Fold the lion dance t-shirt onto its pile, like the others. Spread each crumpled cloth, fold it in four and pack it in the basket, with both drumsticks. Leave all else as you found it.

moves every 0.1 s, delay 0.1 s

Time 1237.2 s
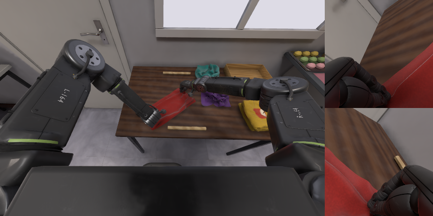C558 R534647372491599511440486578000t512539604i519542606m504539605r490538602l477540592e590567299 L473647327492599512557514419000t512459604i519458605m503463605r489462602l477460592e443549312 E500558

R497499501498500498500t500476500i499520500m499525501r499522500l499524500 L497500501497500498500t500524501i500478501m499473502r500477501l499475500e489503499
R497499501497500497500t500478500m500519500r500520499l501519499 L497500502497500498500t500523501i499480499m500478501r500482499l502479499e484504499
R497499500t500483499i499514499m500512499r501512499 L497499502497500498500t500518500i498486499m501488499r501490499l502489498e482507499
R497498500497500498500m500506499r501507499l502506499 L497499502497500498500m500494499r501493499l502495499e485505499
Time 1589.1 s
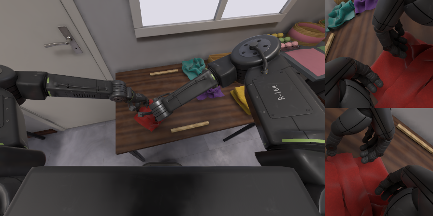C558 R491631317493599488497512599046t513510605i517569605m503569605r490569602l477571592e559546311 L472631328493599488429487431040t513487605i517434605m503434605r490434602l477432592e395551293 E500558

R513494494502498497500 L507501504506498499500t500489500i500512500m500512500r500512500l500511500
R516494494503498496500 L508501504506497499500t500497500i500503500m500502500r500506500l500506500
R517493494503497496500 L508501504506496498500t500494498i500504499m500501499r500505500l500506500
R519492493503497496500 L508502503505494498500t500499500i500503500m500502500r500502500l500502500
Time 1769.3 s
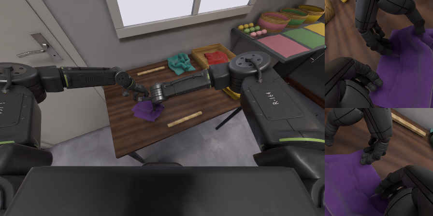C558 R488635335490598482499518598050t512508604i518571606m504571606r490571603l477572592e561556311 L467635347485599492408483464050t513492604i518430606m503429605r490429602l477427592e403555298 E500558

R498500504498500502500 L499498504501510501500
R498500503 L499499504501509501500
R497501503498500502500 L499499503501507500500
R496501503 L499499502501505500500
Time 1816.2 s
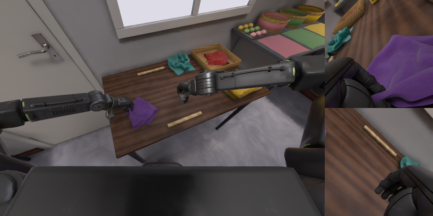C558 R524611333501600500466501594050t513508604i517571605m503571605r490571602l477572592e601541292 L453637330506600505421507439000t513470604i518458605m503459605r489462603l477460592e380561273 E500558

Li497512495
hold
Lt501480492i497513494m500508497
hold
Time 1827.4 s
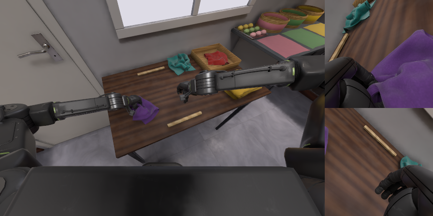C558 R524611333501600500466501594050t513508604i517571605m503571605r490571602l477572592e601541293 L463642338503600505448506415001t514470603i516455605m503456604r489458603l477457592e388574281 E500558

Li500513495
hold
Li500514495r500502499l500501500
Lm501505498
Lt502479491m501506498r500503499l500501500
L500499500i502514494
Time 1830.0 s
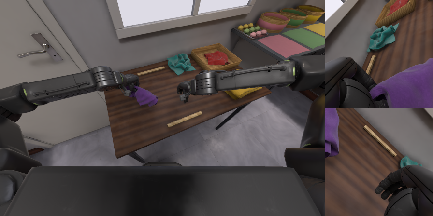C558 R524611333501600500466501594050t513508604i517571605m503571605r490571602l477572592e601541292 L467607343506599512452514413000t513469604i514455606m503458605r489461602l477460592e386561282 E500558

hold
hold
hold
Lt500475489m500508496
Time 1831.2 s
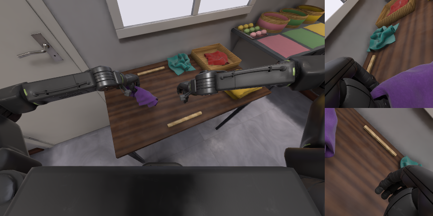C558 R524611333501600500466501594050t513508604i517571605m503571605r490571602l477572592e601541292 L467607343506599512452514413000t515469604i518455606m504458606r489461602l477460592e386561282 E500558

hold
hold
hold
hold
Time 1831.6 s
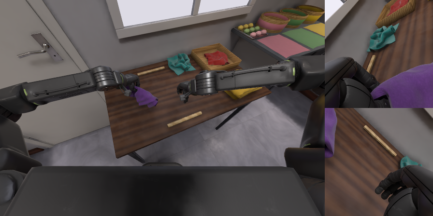C558 R524611333501600500466501594050t513508604i517571605m503571605r490571602l477572592e601541292 L467607343506599512452514413000t515469604i519455606m504458606r489461602l477460592e386561282 E500558

hold
hold
hold
hold
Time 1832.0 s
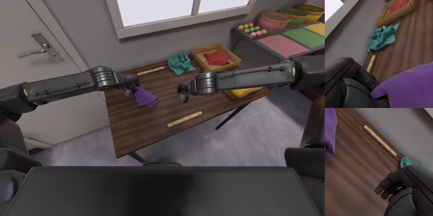C558 R524611333501600500466501594050t513508604i517571605m503571605r490571602l477572592e601541292 L467607343506599512452514413000t515469604i519455606m504458606r489461602l477460592e386561282 E500558

hold
hold
hold
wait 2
R505498499 L506498503
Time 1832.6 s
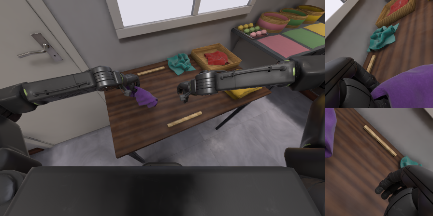C558 R524611333501600500466501594050t513508604i517571605m503571605r490571602l477572592e601541292 L467607343506599512452514413000t515469604i519455606m504458606r489461602l477460592e386561282 E500558

R510497500501499501500 L512496506500499500500
R517495500501498501500 L520494510501498500500
R521494501502497501500 L525492513501497499500
R525492501502496501500 L529491516501496499500
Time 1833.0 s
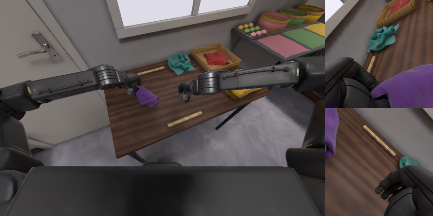C558 R526611333500600500466500594050t513508604i517571605m503571605r490571602l477572592e604541290 L469607344506599512452514413000t515469604i519456606m504458606r489461602l477460592e388561285 E500558

R527492501503496501500e523497475 L532490518501496499500
R530491501503496501500e523497472 L535490519502495499500e532498529
R532491501503496502500e523498470 L537490520502495499500e536498530
R533490502503496502500 L539489521502495500500
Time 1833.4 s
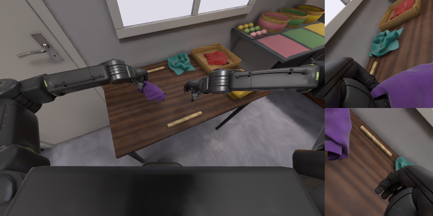C558 R534608334499600503461497592050t513508604i517571605m503571605r490571602l477572592e610540283 L478604350507599513456515411000t515469604i519456606m504458606r489461602l477460592e396562292 E500558

R534490502503495502500 L541488522502495500500
R534490502503495501500 L541488523502495499500
R535489502503495501500e521510465 L541488523502495499500
R534489502503496501500 L540488523502495499500
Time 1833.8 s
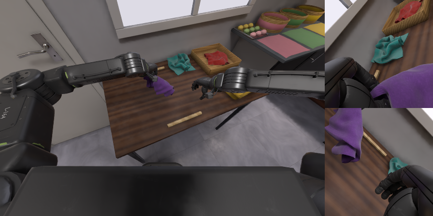C558 R543606334497600505458494590050t513508604i517571605m503571605r490571602l477572592e617541273 L489602356506599515461516409000t515469604i519456606m504458606r489461602l477460592e407561301 E500558

R534490502503496502500 L539488522503495499500
R532490502503496502500 L538488521503495499500
R531491501503496502500 L536489520503495499500
R528491501503496501500 L533490519502495499500e540494512
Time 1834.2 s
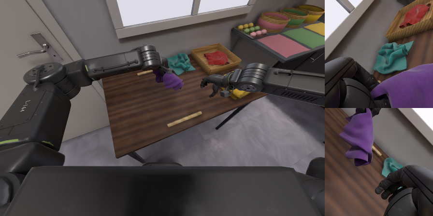C558 R553603335495600508454491588050t513508604i517571605m503571605r490571602l477572592e622544262 L501598363506598517466518408000t515469604i519456606m504458606r489461602l477460592e420561307 E500558

R525492501502496501500 L530491517502496499500
R522493501502497501500 L526492515
R518494501502497501500 L521493512502497500500
R512495500 L514495508
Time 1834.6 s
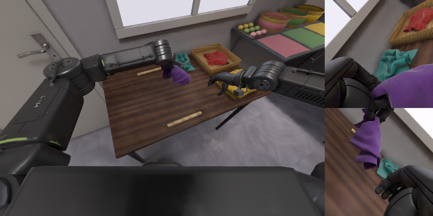C558 R563600336493599511450487585050t513508604i517571605m503571605r490571602l477572592e625546255 L512595370506598519470520406000t515469604i519455606m504458606r489461602l477460592e432559311 E500558

hold
hold
hold
hold
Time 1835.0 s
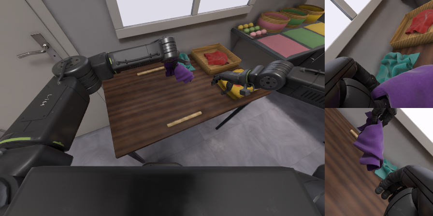C558 R566599337492599512448486584050t513508604i517571605m503571605r490571602l477572592e625547253 L516594372505598520472520406000t515469604i519455606m504458606r489461602l477460592e436558311 E500558

hold
hold
hold
hold
R498499499 L498499499
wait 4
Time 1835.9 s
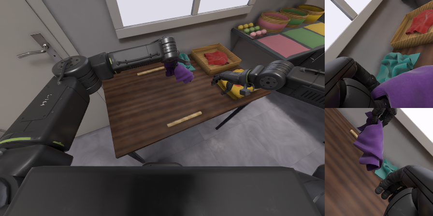C558 R566599337492599512448486584050t513508604i517571605m503571605r490571602l477572592e626547253 L516594372505598520472521406000t515469604i519455606m504458606r489461602l477460592e436558311 E500558

hold
B501498500
B503494502
B507487506
B510479509
L501500500 B514471511
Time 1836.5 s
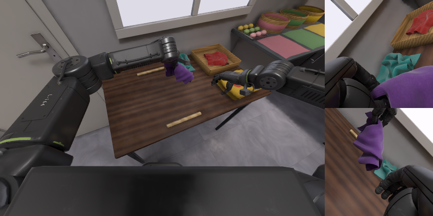C558 R566599337492599512448486584050t513508604i517571605m503571605r490571602l477572592e626547253 L516594372506598520472521406000t515469604i519455606m504458606r489461602l477460592e437559312 E500558

B517465514
B521459517
B524453519
B527447521
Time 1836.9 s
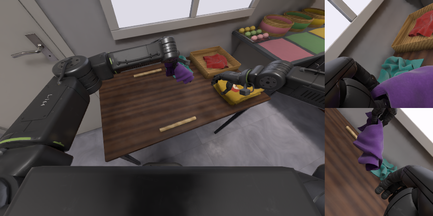C558 R566599337492599512448486584050t513508604i517571605m503571605r490571602l477572592e628547255 L516594372505598520472521406000t515469604i519455606m504458606r489461602l477460592e438559312 E500558

B529443523
B531440525
L500499499 B533437526
B534434527
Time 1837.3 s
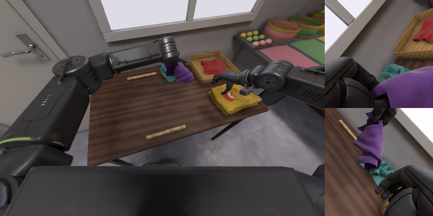C558 R566599337492599512448486584050t513508604i517571605m503571605r490571602l477572592e626547253 L516594372505598520472521406000t515469604i519456606m504458606r489461602l477460592e436559312 E500558

B534433528
B535432528
B535433527
B534434527
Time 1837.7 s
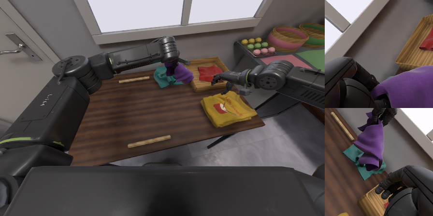C558 R566599337492599512448486584050t513508604i517571605m503571605r490571602l477572592e625547253 L516594372505598520472521406000t515469604i519456606m504458606r489461602l477460592e436558311 E500558

B533436526
B532438525
B530442524
B527446522
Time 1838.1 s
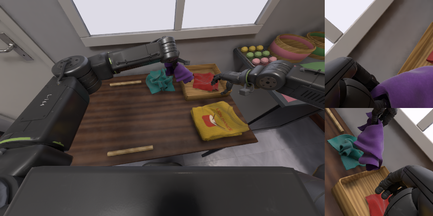C558 R566599337492599512448486584050t513508604i517571605m503571605r490571602l477572592e625547253 L516594372505598520472521406000t515469604i519456606m504458606r489461602l477460592e436558311 E500558

B524451520
L498499498500500499500 B522457518
B519463516
B516469512
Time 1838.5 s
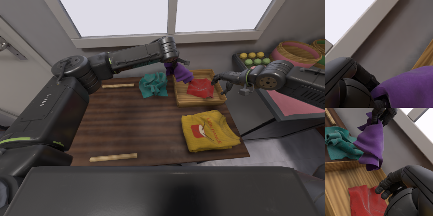C558 R565599336492599512448486584050t513508604i517571605m503571605r490571602l477572592e625547253 L515594372505598520472521406000t515469604i519456606m504458606r489461602l477460592e435558311 E500558

B512476509
B508483507
L498498498 B504491504
hold
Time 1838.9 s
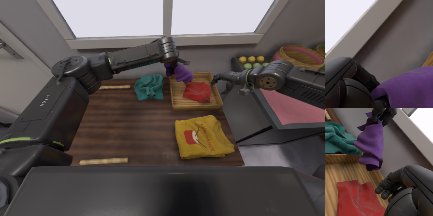C558 R565599336492599512448486584050t513508604i517571605m503571605r490571602l477572592e625547252 L515594372506598520472521406000t515469604i519456606m504458606r489461602l477460592e435559311 E500558

B500500500
B500499501
B501497501
B502496501
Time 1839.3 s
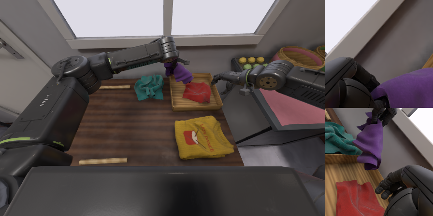C558 R566599336492599512448486584050t513508604i517571605m503571605r490571602l477572592e626547253 L516594372506598520472521406000t515469604i519456606m504458606r489461602l477460592e436559311 E500558

B502496502
B503495502
B503494502
B503493503
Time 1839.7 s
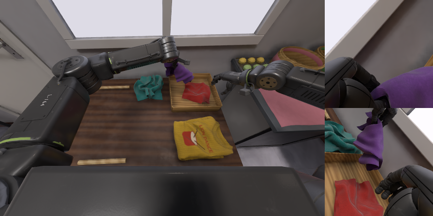C558 R566599337492599512448486584050t513508604i517571605m503571605r490571602l477572592e625547253 L516594372506598520472521406000t515469604i519456606m504458606r489461602l477460592e436559311 E500558

B503493503
B504492503
B504492503
B505491504
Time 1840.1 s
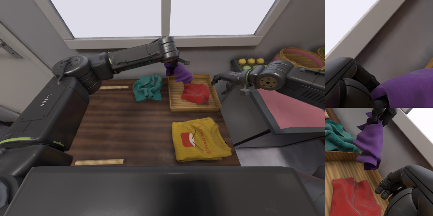C558 R566599337492599512448486584050t513508604i517571605m503571605r490571602l477572592e626547253 L516594372506598520472521406000t515469604i519456606m504458606r489461602l477460592e436559311 E500558

B505491504
B505490504
B504490504
B505490504
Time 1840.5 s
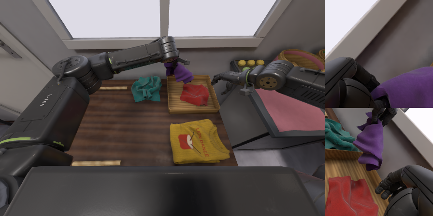C558 R566599337492599512448486584050t513508604i517571605m503571605r490571602l477572592e626547253 L516594372506598520472521406000t515469604i519456606m504458606r489461602l477460592e436559311 E500558

B505490504
B505490504
B505490504
B505490504
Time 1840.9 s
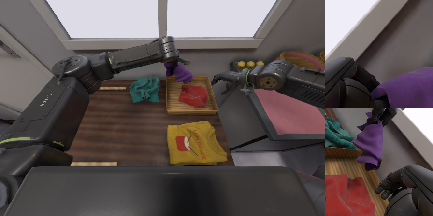C558 R566599337492599512448486584050t513508604i517571605m503571605r490571602l477572592e626547253 L516594372506598520472521406000t515469604i519456606m504458606r489461602l477460592e436559311 E500558

B505490504
B505490504
B505490504
B504491504
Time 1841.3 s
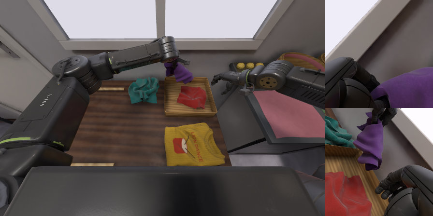C558 R566599337492599512448486584050t513508604i517571605m503571605r490571602l477572592e626547253 L516594372506598520472521406000t515469604i519456606m504458606r489461602l477460592e436559311 E500558

B504492504
B504492503
B504493503
B503493502
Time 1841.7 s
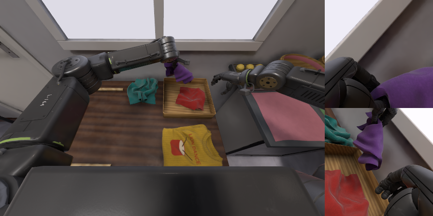C558 R566599337492599512448486584050t513508604i517571605m503571605r490571602l477572592e626547253 L516594372506598520472521406000t515469604i519456606m504458606r489461602l477460592e436559311 E500558

B502494502
B502495502
B502496502
B502497502
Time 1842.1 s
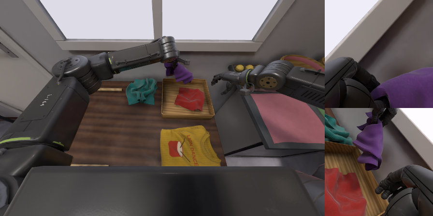C558 R566599336492599512448486584050t513508604i517571605m503571605r490571602l477572592e625547253 L516594372506598520472521406000t515469604i519456606m504458606r489461602l477460592e436559311 E500558

B501497501
hold
hold
hold
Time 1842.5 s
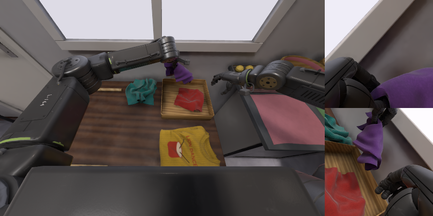C558 R566599336492599512448486584050t513508604i517571605m503571605r490571602l477572592e626547252 L516594372506598520472521406000t515469604i519456606m504458606r489461602l477460592e436559311 E500558

hold
hold
hold
hold
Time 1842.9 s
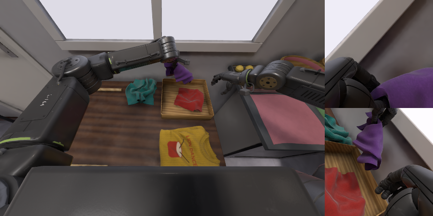C558 R566599337492599512448486584050t513508604i517571605m503571605r490571602l477572592e626547253 L516594372506598520472521406000t515469604i519456606m504458606r489461602l477460592e436559311 E500558

hold
hold
hold
hold
hold
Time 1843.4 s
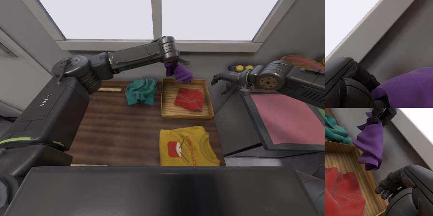C558 R566599337492599512448486584050t513508604i517571605m503571605r490571602l477572592e626547253 L516594372506598520472521406000t515469604i519456606m504458606r489461602l477460592e436559311 E500558

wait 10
B498499500
B490494501
B477486502
B464478503
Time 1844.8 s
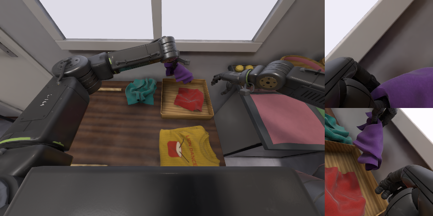C559 R566599336492599512448486584050t513508604i517571605m503571605r490571602l477572592e626547251 L516594372506598519472520406000t515469604i519456606m504458606r489461602l477460592e437558310 E500558

B455473504
B452471504
B454472504
B462477503
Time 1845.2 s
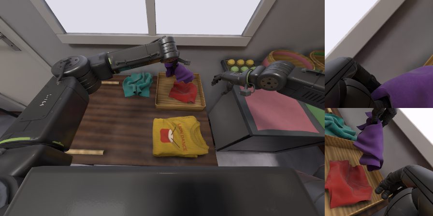C558 R566599336492599512448485584050t513508604i517571605m503571605r490571602l477572592e626547253 L516593372506598520472521406000t515469604i519456606m504458606r489461602l477460592e436558312 E500558

B474484502
B488493501
hold
hold
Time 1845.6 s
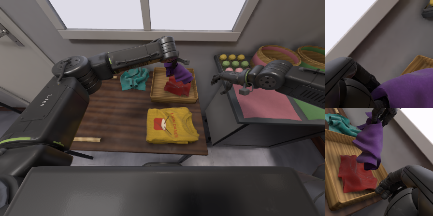C558 R565599337492599512448485584050t513508604i517571605m503571605r490571602l477572592e624547255 L515594373506598520472521406000t515469604i519456606m504458606r489461602l477460592e435559313 E500558

hold
hold
hold
hold
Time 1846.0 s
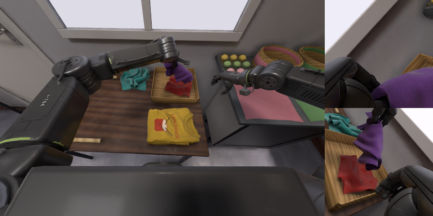C558 R566599336492599512448486584050t513508604i517571605m503571605r490571602l477572592e626547252 L516594372506598520472520406000t515469604i519456606m504458606r489461602l477460592e437558311 E500558

hold
hold
hold
hold
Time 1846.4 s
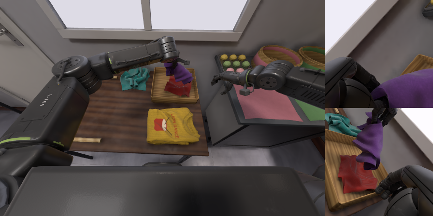C558 R566599337492599512448486584050t513508604i517571605m503571605r490571602l477572592e626547253 L516594372506598520472521406000t515469604i519456606m504458606r489461602l477460592e436559311 E500558

hold
hold
hold
hold
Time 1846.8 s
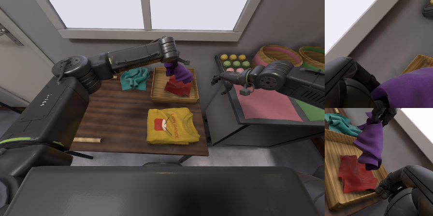C558 R566599337492599512448486584050t513508604i517571605m503571605r490571602l477572592e626547253 L516594372506598520472521406000t515469604i519456606m504458606r489461602l477460592e436559311 E500558

hold
hold
hold
hold
